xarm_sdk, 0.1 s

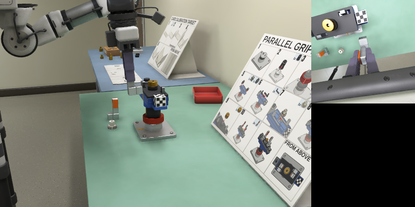R 457 -409 183, 7 -1 -100, -20 -98 0, 14. Base. Camera 179 -1156 367, 40 86 -31, 90 -43 -2
arm.set_servo_cartesian([457.0, -408.8, 183.0, -180.0, -4.1, -11.5])
arm.set_gripper_position(111)
base.move(0.0, 0.0, 0.0)

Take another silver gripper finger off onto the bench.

arm.set_servo_cartesian([433.0, -414.6, 140.8, -179.7, -2.1, -11.4])
arm.set_gripper_position(3)
base.move(0.1, 0.0, 0.0)
